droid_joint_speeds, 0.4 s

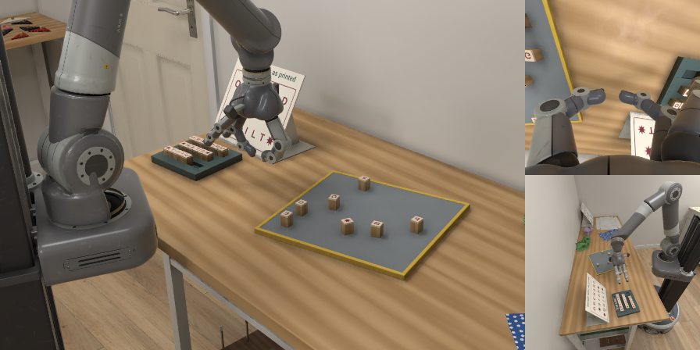R joints -20 13 8 122 -13 52 -109, 437 211 84, -2 4 -100, -53 84 5, 20, tips 0 -23 158, 30 125 157, 0 21 160, -30 124 157. Torso joints 679. Base. Camera 45 -1201 748, 24 87 -44, 95 -30 -5

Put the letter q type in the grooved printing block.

[0.06, 0.10, -0.52, -0.15, 0.17, 0.01, 0.97, 0.87, 0.000, 0.000, 0.000, 0.000, 0.000, 0.000, 0.000, 0.000, 0.000, 0.000, 0.000, 0.000, -0.001, 0.000, 0.000, 0.000]
